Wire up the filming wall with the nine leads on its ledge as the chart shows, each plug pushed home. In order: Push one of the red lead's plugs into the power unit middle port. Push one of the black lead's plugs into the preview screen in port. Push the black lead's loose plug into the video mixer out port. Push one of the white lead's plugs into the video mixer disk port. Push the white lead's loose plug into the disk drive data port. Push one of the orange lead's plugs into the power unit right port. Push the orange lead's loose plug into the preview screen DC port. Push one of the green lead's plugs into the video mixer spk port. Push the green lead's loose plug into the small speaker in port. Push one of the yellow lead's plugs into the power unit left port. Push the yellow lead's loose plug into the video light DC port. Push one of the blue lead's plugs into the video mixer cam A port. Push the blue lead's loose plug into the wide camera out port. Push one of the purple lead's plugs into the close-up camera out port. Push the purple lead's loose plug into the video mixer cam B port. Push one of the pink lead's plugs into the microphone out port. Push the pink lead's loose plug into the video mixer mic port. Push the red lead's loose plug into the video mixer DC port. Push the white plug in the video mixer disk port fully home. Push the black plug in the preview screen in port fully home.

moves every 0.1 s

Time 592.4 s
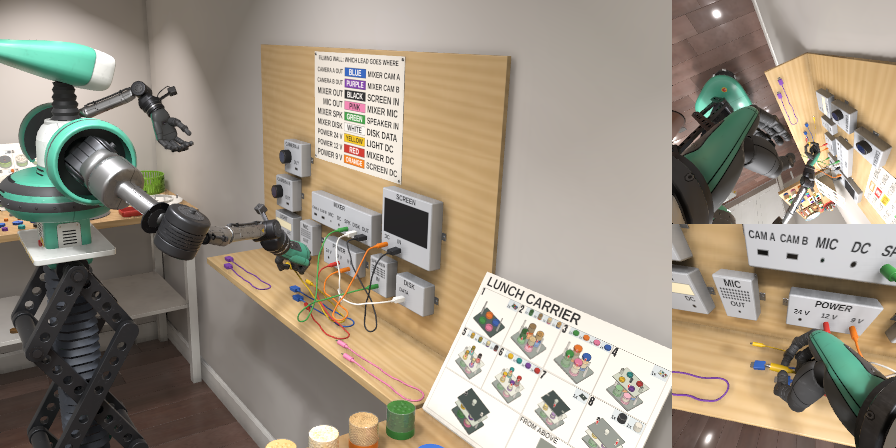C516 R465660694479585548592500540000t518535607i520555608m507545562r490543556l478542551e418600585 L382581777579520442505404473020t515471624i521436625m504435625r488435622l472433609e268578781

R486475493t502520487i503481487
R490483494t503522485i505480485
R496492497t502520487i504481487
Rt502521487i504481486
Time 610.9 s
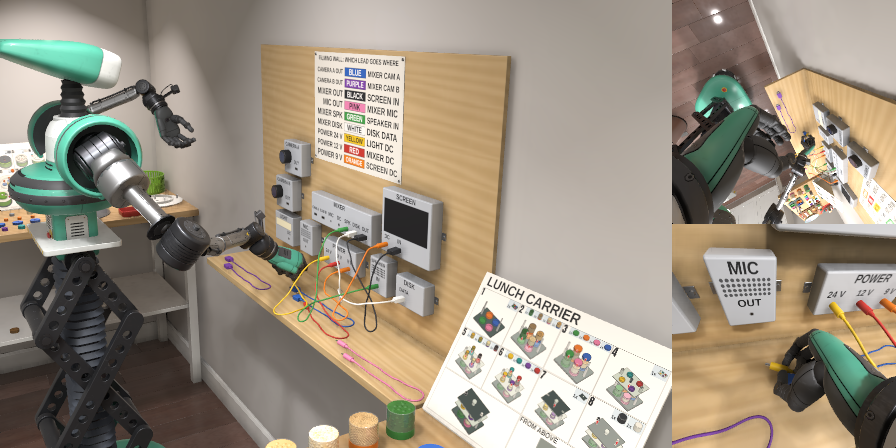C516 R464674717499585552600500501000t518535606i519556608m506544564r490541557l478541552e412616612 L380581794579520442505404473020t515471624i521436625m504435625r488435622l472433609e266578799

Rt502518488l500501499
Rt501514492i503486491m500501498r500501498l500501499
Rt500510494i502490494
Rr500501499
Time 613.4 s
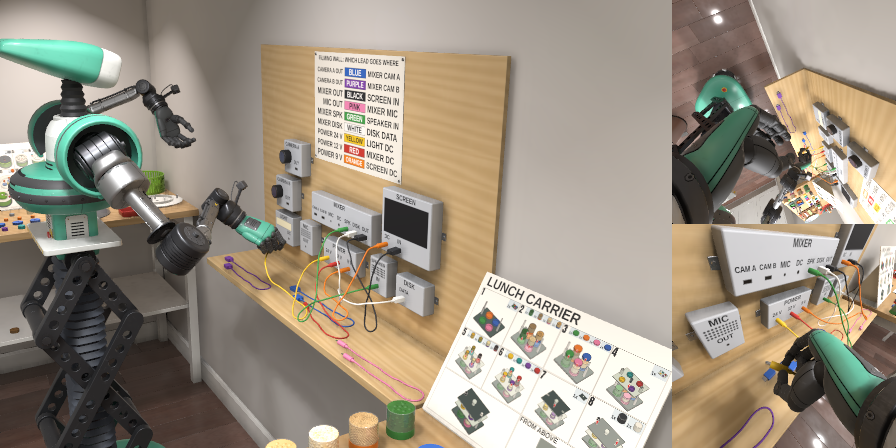C516 R453653710530586541587493451000t518535606i519556608m506546561r490544555l477542549e410621618 L380581794579520442505404473020t515471624i521436625m504435625r488435622l472433609e266578799

Rt501510494m500500501r500500501 B501519500
B501530500
B501539499
B501545499
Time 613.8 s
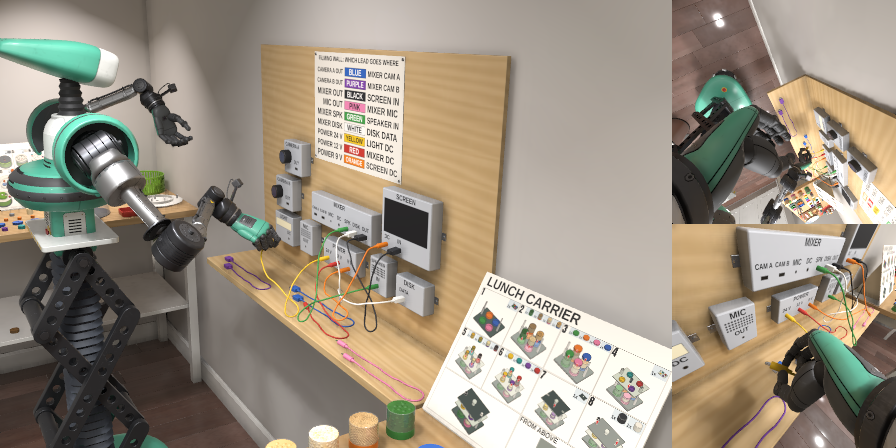C516 R447653719530586541587493451001t518535606i519556608m506546562r490544556l478542550e404621628 L375581803579521442505404473020t515471624i521436625m504435625r488435622l472433609e260578809

B501549499
R500499500 B501550500
R501499499500501500500 B501548500
B501543499
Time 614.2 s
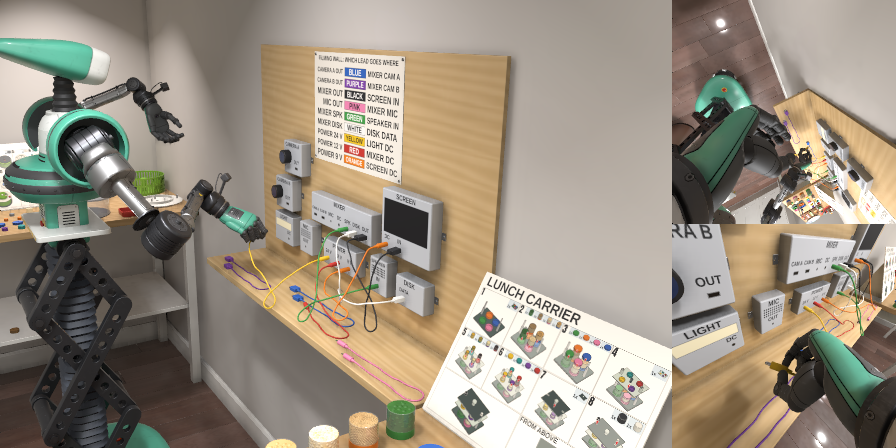C516 R436652737530586541586493450001t518535606i519556608m506546562r490544556l478542550e393621646 L364582822579520441505404473020t515471624i521436625m504435625r488435622l472433609e250578827

B501537499
B501528500
B500517500
hold
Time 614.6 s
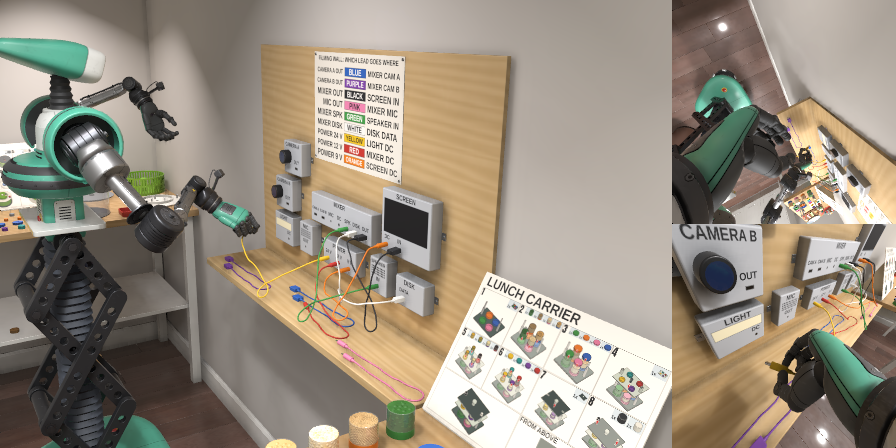C516 R430652748531586540586492450001t518535606i519556608m506546562r490544556l478542550e387621656 L357582834578520441505404474020t515471624i521436625m504435625r488435622l472433609e244578837

hold
hold
hold
hold
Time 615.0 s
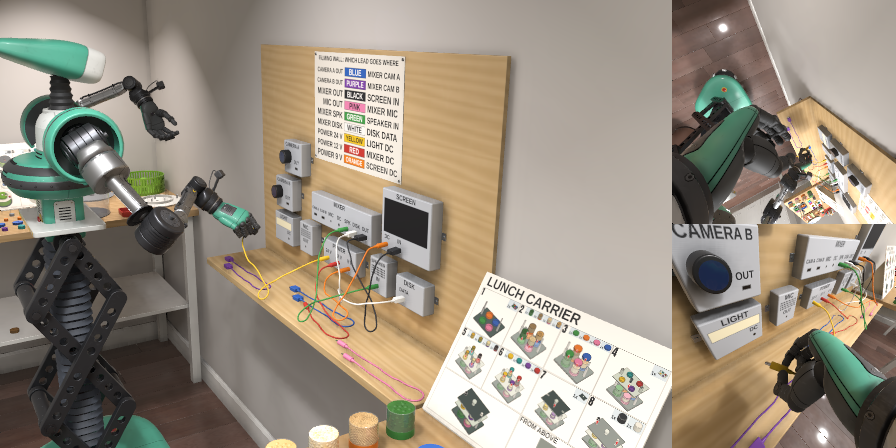C516 R431652747531586541586493450001t518535606i519556608m506546562r490544556l478542550e387621656 L358581831578520441505404473020t515471624i521436625m504435625r488435622l472433609e244578837

hold
R499500500
hold
hold
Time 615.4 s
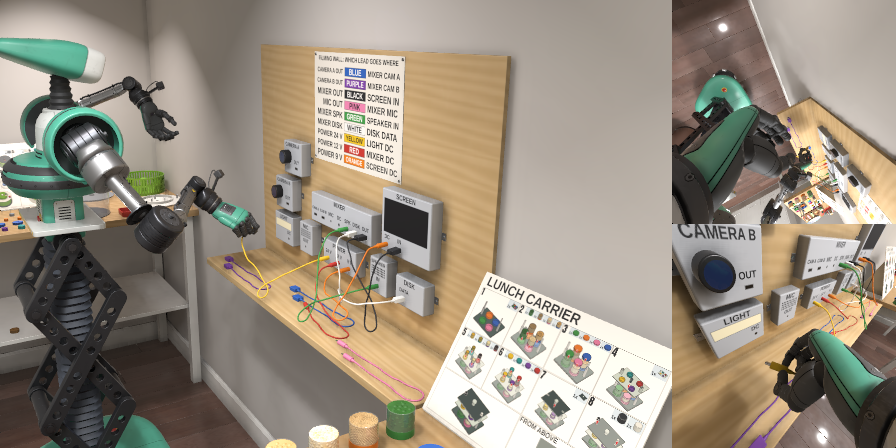C516 R430652748531586540586493450001t518535606i519556608m506546562r490544556l478542550e387621656 L358582833578520441505404473020t515471624i521436625m504435625r488435622l472433609e243578837

hold
hold
R502501500499505499500
R506503499498511498500
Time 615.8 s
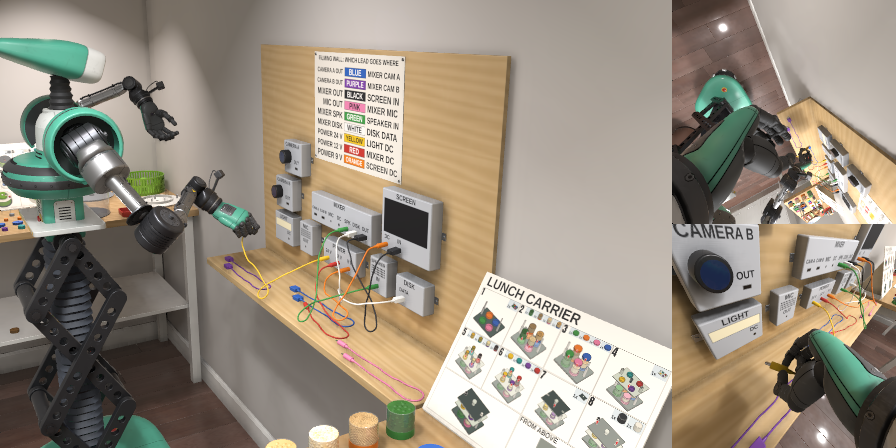C516 R431653747531586540586493449001t518535606i519556608m506546562r490544556l478542550e387622657 L358581832578520441505404473020t515471624i521436625m504435625r488435622l472433609e244578837

R509504498498515498500
R511504497497517497500
R511505497496518497500
R510505498496518497500t501511494i502489493m500499501l500500501
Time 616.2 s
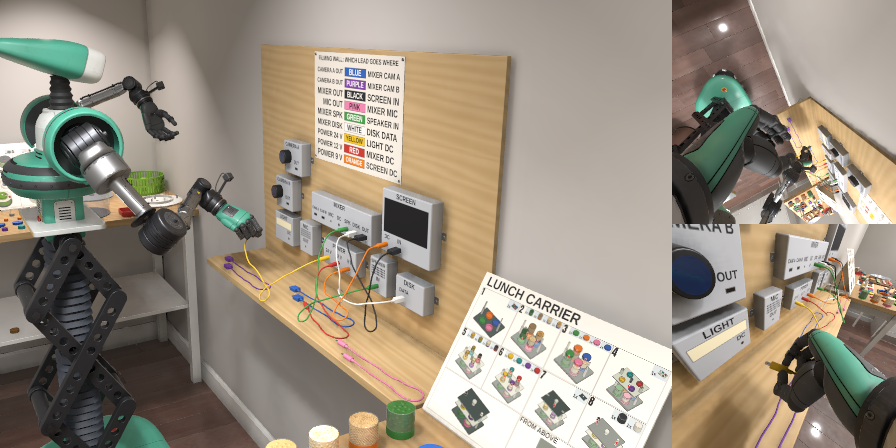C516 R435654746542586529572487432001t518535606i519556608m506546562r490544556l478542550e386626667 L358581832578520441505404473020t515471624i521436625m504435625r488435622l472433609e244578837

R511505499497518498500t501514492i503487491
R514506500497517498500t501510495i501490493e503501529
R521508505497514499500i499490493
R526510510498509499500
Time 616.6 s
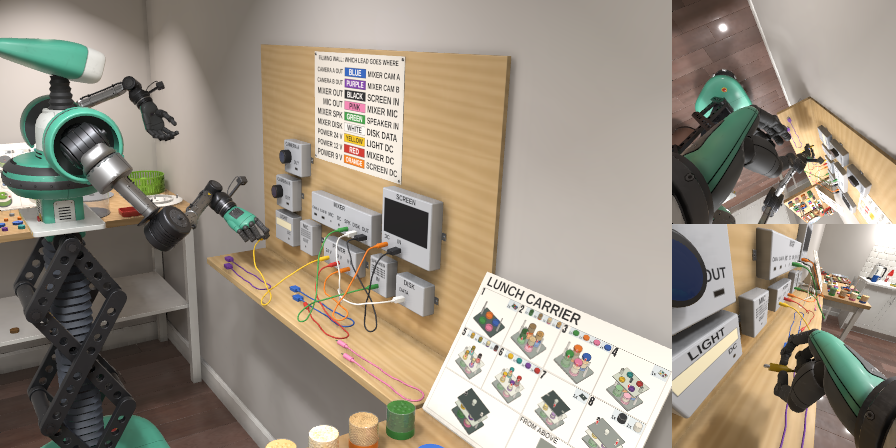C516 R442658746550586511551481416000t517535606i523555607m506545563r490544556l478542551e387626679 L358581832578520441505404473020t515471624i521436625m504435625r488435622l472433609e244578837

R526510512499505500500t503512493i498489493
R522509512t503515492i501487492
R513505508t503517490i502485490
Rt503519489i504483488
